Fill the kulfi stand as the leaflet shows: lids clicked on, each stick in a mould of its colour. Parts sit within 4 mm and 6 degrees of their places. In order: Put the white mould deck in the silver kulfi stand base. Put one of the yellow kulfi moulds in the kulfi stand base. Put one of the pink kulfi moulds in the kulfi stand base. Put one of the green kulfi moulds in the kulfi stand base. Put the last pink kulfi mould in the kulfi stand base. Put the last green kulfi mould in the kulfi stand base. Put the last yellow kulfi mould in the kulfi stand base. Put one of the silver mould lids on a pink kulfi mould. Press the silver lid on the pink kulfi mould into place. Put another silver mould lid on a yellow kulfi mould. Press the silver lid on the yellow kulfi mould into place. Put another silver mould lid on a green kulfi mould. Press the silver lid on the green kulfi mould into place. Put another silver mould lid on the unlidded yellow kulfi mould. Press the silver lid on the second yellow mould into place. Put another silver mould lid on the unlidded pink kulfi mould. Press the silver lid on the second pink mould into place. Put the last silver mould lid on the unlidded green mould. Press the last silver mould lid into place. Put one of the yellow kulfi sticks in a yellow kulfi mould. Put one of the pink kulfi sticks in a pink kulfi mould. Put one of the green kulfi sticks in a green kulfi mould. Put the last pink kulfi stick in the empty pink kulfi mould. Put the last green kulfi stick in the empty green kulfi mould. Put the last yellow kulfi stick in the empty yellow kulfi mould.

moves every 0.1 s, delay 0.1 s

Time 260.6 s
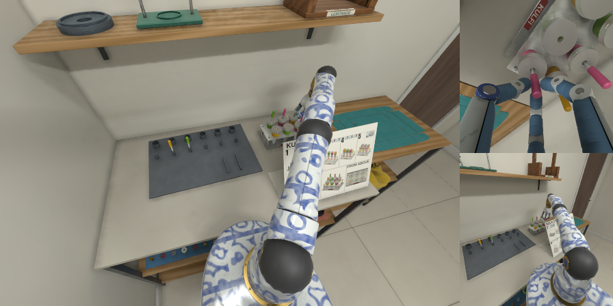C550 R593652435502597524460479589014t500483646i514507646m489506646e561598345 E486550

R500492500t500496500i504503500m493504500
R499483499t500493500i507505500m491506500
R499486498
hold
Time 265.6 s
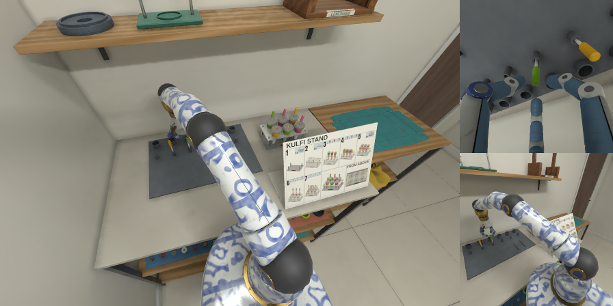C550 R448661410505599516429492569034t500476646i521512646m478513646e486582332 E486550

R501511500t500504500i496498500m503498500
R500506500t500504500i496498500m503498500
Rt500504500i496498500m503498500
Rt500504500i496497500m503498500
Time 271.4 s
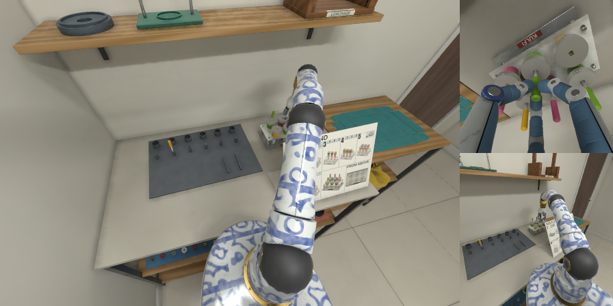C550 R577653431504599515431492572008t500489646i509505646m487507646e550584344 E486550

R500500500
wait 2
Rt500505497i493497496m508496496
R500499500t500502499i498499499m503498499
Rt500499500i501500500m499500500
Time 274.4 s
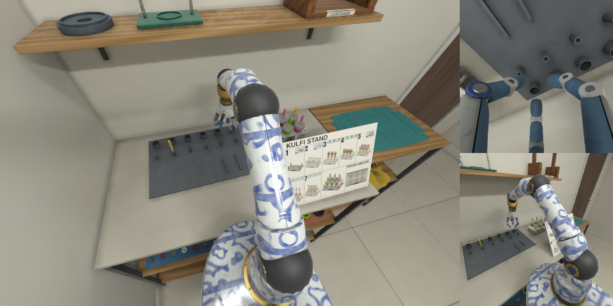C550 R494650416496599515430487570037t500474646i523513646m477513646e514563332 E486550

R448505491500500502500
R448505490500499502500
R449504491
R449504491500500502500
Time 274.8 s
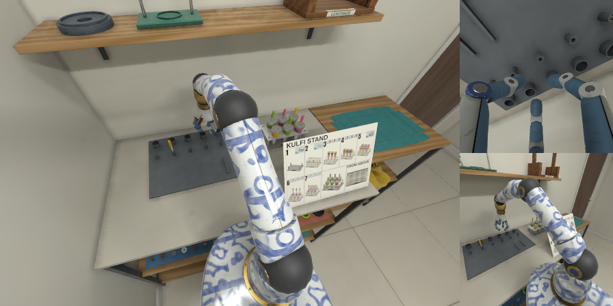C550 R471652412494599515430486570037t500474646i523513646m477513646e503566331 E486550

R448505491500500502500
R448505491500499502500
R448505491
R451505492500500502500
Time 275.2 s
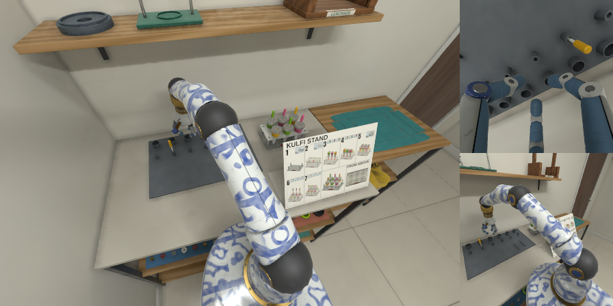C550 R448654409492599514430484570037t500474646i523513646m477513646e493573331 E486550

R454505492
R463503493
R473502495
R486501498500499501500
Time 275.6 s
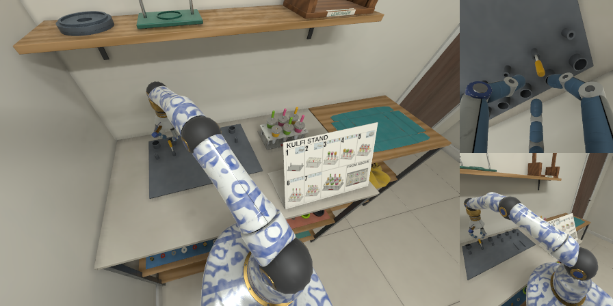C550 R430656405491599514430484570037t500474646i523513646m477513646e483584331 E486550

hold
R500500500
hold
Ri499500500
R500508499t500504500i496498500m503498500
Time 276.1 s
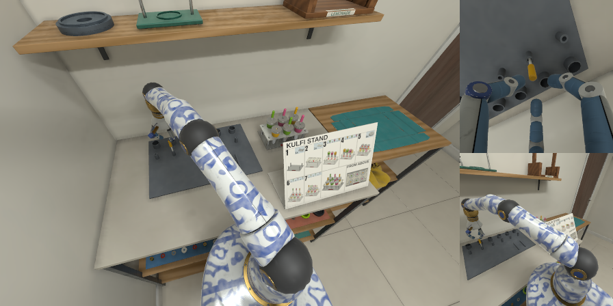C550 R427656405490599514430483569037t500474646i523513646m477513646e481587331 E486550

R500517498
R500520498i496498500m503498500
R500518499t500504500i496498500m504498500
R500512500i496498500
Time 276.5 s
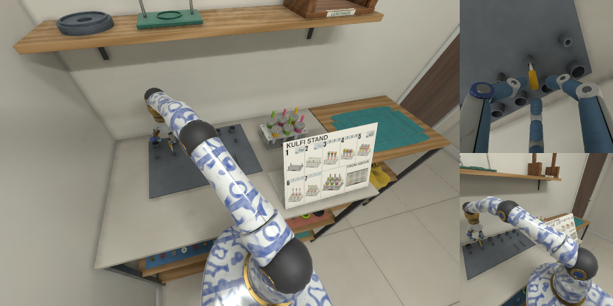C550 R427662404490599514430483569030t500478646i519511646m479512646e481587331 E486550

R500506500501500500500t500504500i496498500m504498500
R501503500t500504500i496498500m504498500
Ri496497500
Rt500504500i496497500m504498500
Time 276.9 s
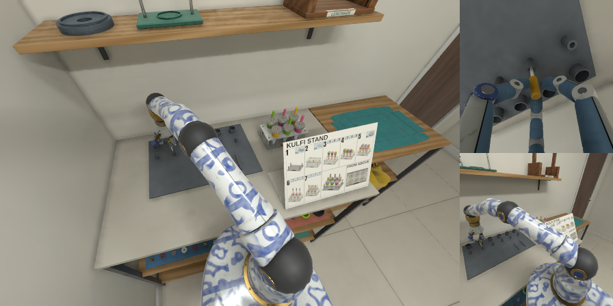C550 R427666404490598515430483569020t500482646i515509646m483510646e481588331 E486550

R500499500t500504500i496497500m504498500
Ri496498500m504498500
Rt500504500i496498500m504498500
R500499500t500501500i498499499m501499499
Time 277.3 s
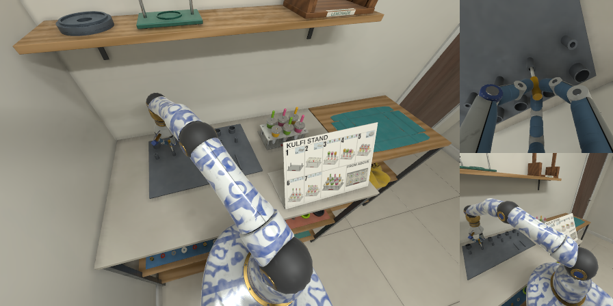C550 R427666405490598515430483569012t500487646i511506647m487508647e481588331 E486550

R500489500t500503498i494497496m505497497
R501477500t500506496i490494493m509494494
R511469502t500508496i489494494m511494494
R523469504i491495495
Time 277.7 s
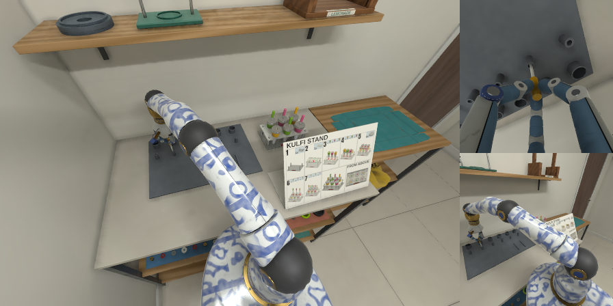C550 R427661404490598515430483569009t500487646i510505646m488507646e481586331 E486550

R537477506t500507497
R547486508499501500500
R551491508
R552492508
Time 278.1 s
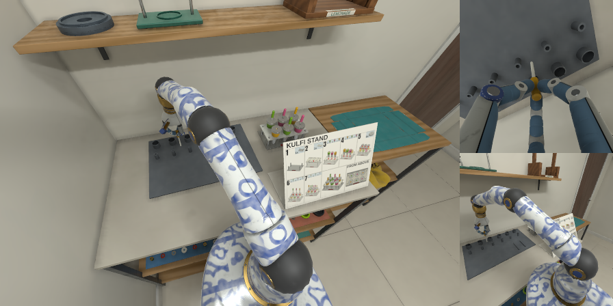C550 R442651407490598515430482570008t500488646i509505646m488507646e490574330 E486550

R552492509
R552492509
R553493509
R552492508
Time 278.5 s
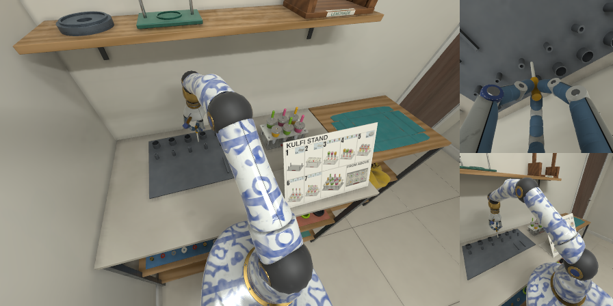C550 R464648411490598514430483570008t500488646i509505646m488507646e502566329 E486550

R551492509
R552493509500501500500
R552493509
R552492508
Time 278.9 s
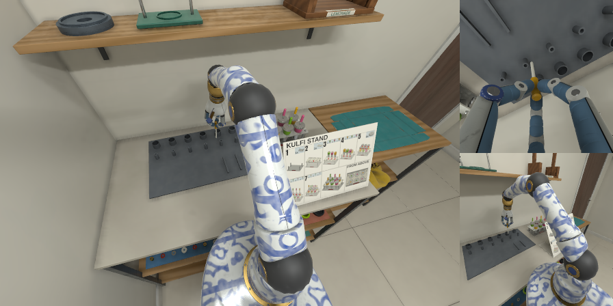C550 R487645415490598515431482570008t500488646i509505646m488507646e513561330 E486550

R551492509
R551493509
R552493509500501499500
R553493509
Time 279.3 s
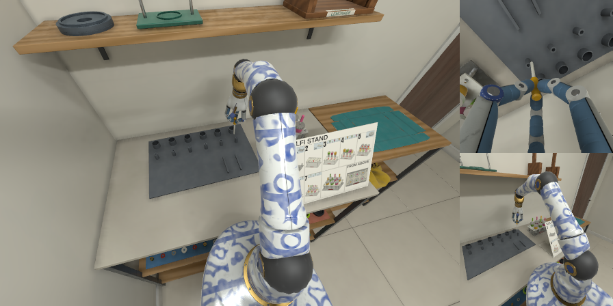C550 R509642418490598515431482570008t500488646i509505646m488507646e523560331 E486550

R552492509e519506506
R551492509e519508507
R550493508e521509508
R551493508
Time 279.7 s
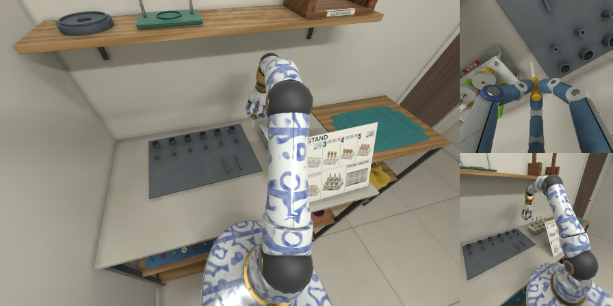C550 R532638422490598515432483571008t500488646i509505646m488507646e532562333 E486550

R549493509
R545494508500501500500
R536496506
R526497504
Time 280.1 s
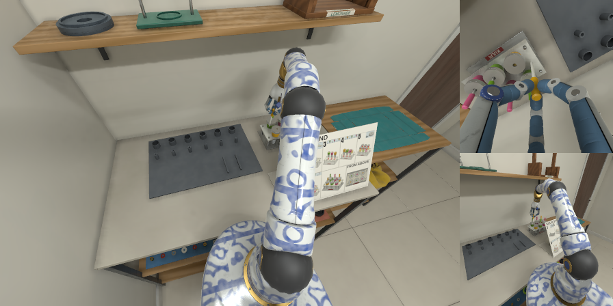C550 R553636425490598514432483571008t500488646i509505646m488507646e542569337 E486550

R515498503
hold
Rt500507496m509494495
hold
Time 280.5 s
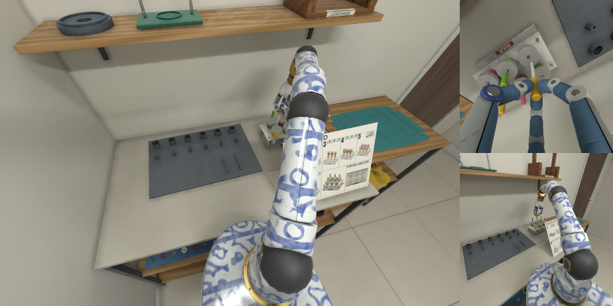C550 R561635427490598515432483571008t500488646i509505646m488507646e546573339 E486550

hold
R501506500499500499500
R501513500498500498500
R501516500498500498500
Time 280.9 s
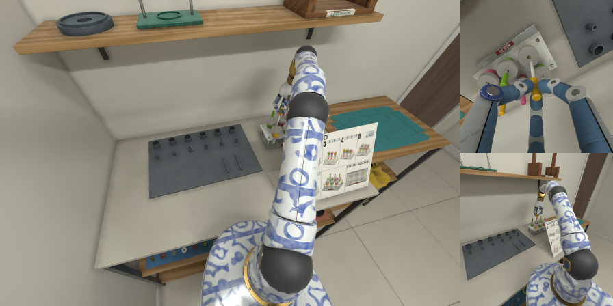C550 R561636427491599514432484571008t500488645i509505646m488507646e546573339 E486550

R500515500
R500516499
R500518499
R500520500
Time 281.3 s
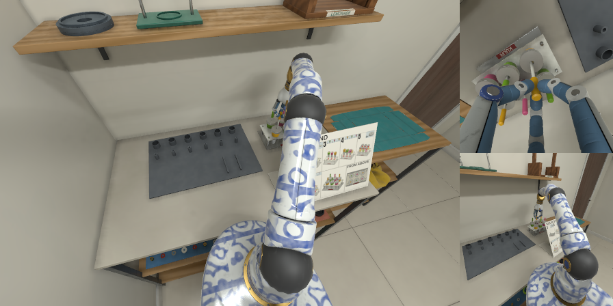C550 R561643427493599512432486572008t500488645i509505646m488507646e546575340 E486550

R500519500
R500515500
R499511499
R499507500
